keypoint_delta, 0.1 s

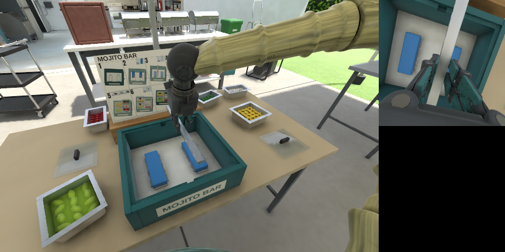R -29 343 434, -8 97 21, 92 -1 39, 22. Base. Head -8 39. Camera 537, 0 63 78, 100 0 0

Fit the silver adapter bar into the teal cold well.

R475523482519499507479500490 B500500500 E501500
